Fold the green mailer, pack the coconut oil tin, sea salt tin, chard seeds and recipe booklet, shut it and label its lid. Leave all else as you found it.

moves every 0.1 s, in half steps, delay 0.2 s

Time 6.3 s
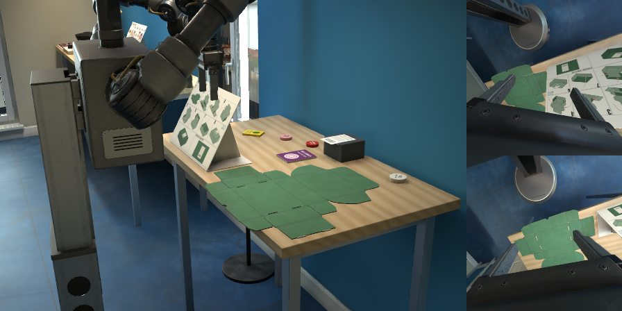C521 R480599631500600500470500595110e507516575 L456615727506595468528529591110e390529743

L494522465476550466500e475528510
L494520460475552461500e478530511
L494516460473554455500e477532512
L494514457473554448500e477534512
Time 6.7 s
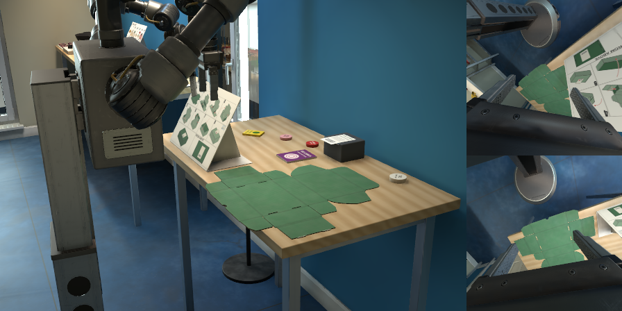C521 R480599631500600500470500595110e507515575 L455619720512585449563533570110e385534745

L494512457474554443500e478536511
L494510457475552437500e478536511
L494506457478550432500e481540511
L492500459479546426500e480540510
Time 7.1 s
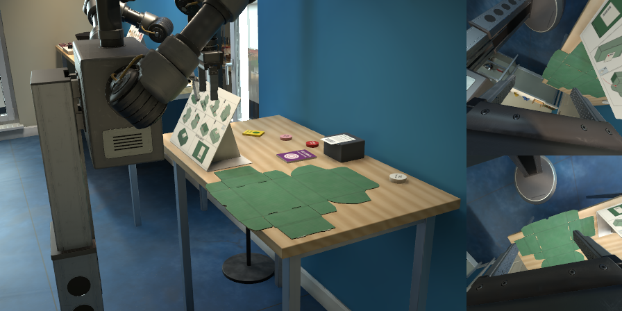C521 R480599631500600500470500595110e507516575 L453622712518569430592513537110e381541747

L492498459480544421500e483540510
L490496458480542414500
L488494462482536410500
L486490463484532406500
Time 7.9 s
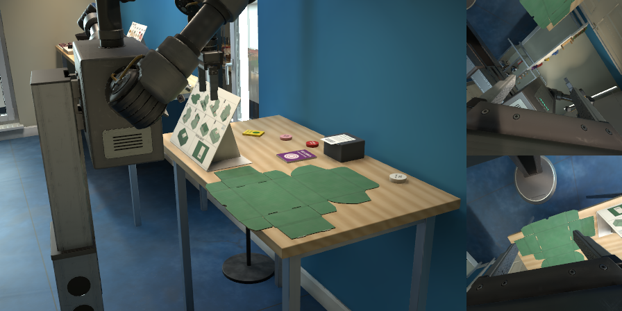C521 R480599631500600500470500595110e507515575 L449620698530519407555416500110e375556751

L475486476493504394500e495546506
L472484478495496390500e497546507
L469486481496490392500e499544506
L486494470496480395500e508564511
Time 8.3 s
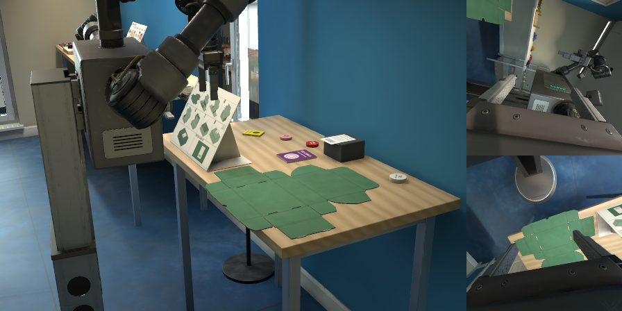C521 R480598631500600500470500595110e507515575 L444617693531492405486401503110e374566752

L530512449494468409500e535598514
L568526427489470444500
L585534412484496499500
L580532406487528544500e579586510
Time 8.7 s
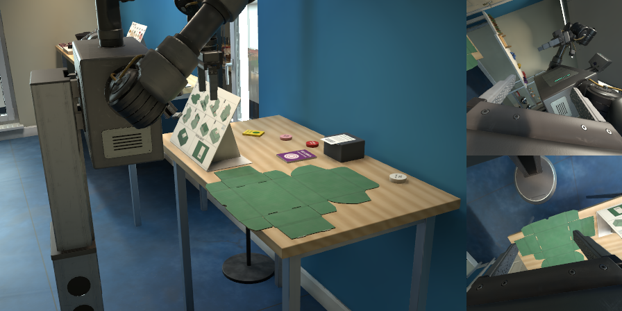C521 R479599631500600500470500595110e507515575 L448618684535469412432426499110e379582755

L568532399497544564500e592560508
L556532396509550567500e605542506
L543534398519548568500e606528503
L531536409530546562500e608516499
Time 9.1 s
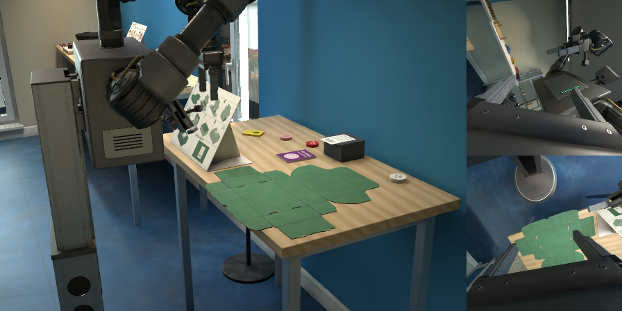C521 R480599631500600500470500595110e507515575 L461624665523474406461409515110e396597756

L521538419539542558500e610502495
L513542432546538553500e610490492
L507544448553530546500e608474489
L506548464559526541500e604464487
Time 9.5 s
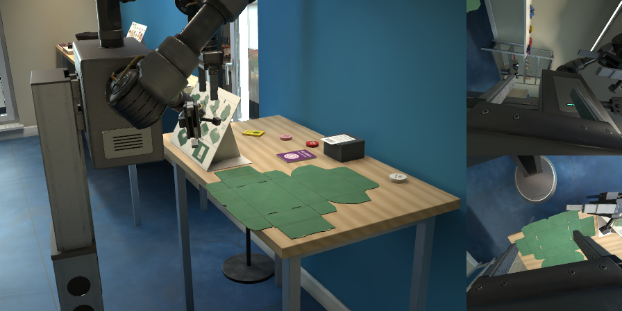C521 R480599631500600500470500595110e507515575 L466631649500501400502400499110e418599755

L504548482563520533500e599452483
L507546500564514528500e594442480
L512542516567508521500
L515538528568504515500
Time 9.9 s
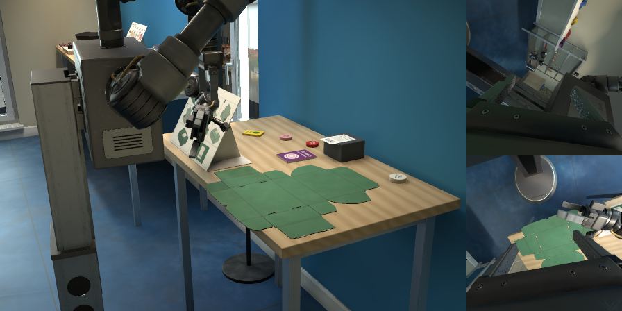C521 R480599631500600500470500595110e507515575 L467641644482537409522411459110e437590752

L521534539567500511500
L526526550565498505500e568428464
L532518558563494499500e559424465
L534508562558492495500e549424465
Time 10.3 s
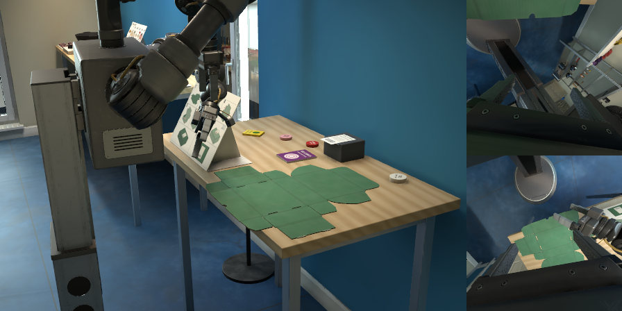C521 R480599631500600500470500595110e507515575 L471647652477571433529440426110e451578747

L537502562554490493500
L540494562550490491500
L539488561546490489500
L535484556542490487500
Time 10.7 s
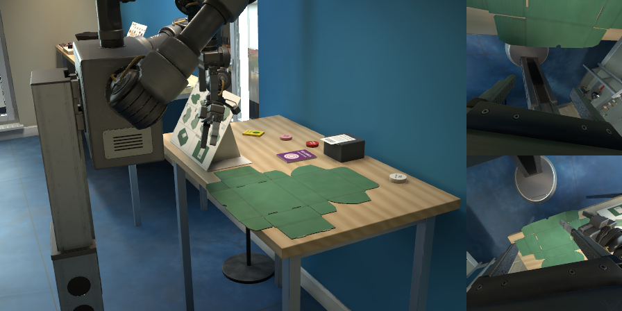C521 R480599631500600500470500595110e507515575 L478648664484591463532469411110e459564741

L533480553538490488500
L530478545532492489500
L526478540526494489500
L522480534522494489500
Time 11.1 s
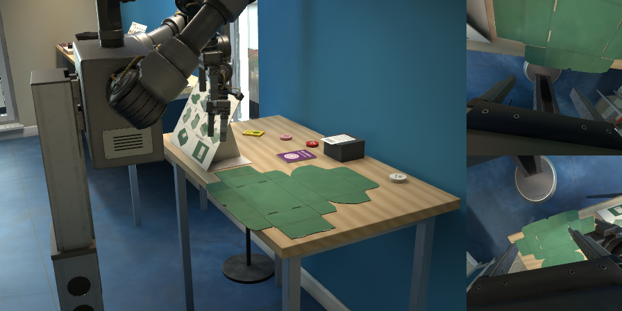C521 R480599631500600500470500595110e507515575 L485644674493599486537490408110e463555735

L517484527519494492500
L514488520513496493500
L508492511508498497500
hold
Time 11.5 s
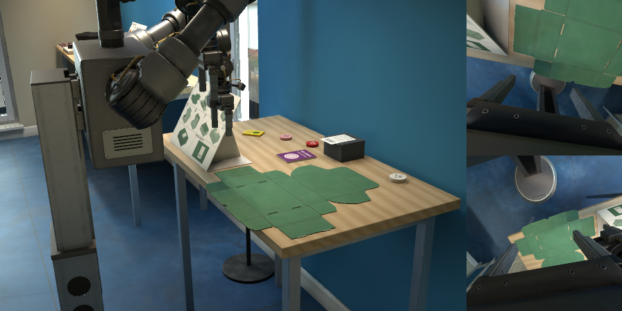C521 R480599631500600500470500595110e507515575 L488641680499600498540499408110e465550732

hold
hold
R520518498500520500460 L511508502500500500460
R543538494498544501460 L521516505500500500460
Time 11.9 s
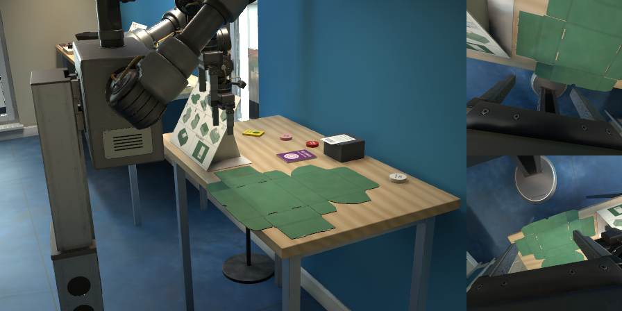C521 R480599631500600500470500595110e507515575 L489641681500600500540500408110e465549732

R569560490500568503460 L533524508500500500460
R585572491500580503460 L541528510500500500460
R591578489498586504461 L550532511502500499460e520520490
R591580489498590504500e546552479 L553536512502500499473e521522488
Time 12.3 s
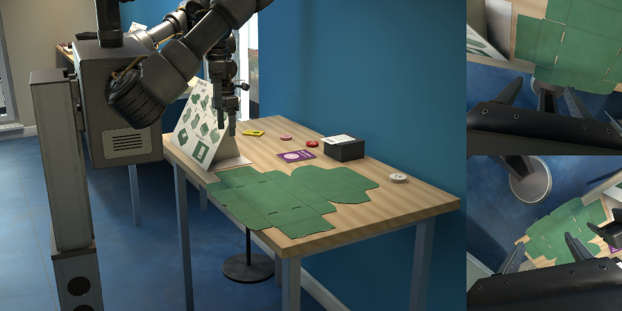C521 R491608630499600500508500600065e515524573 L494645682500600500540500408067e467553731

R589580488500592503500e541548475 L554538513e522524486
R589578488500590503500 L552540514
R591578489500590503500 L555538515
R593580490500590503500 L556540516
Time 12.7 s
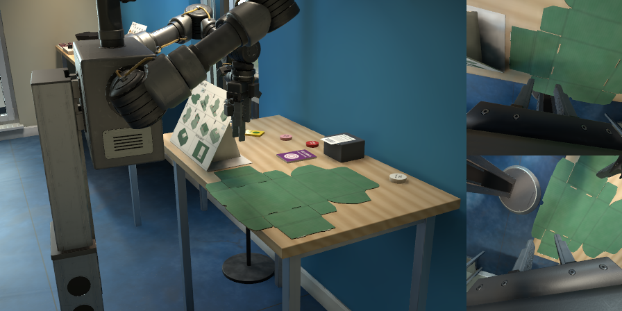C521 R508624628495600500563503578040e524535569 L504652685500600500540500408040e472557729

R593582490498590501500 L556540516
R592580491498590501500 L553540519
R589578490498590501500 L549538524
R589578490500590503500 L547538531
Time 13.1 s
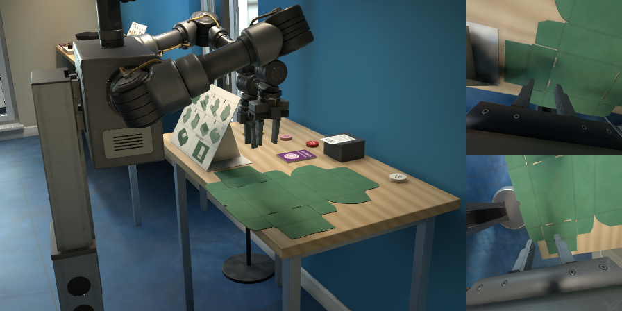C521 R526640626494600502596505528040e532550566 L515660688500600500540500408040e476563726

R592578491500592503500 L543540536
R593572492500590503500 L541538540
R595566491498590501500 L537538545
R591562494498590501500 L533536546
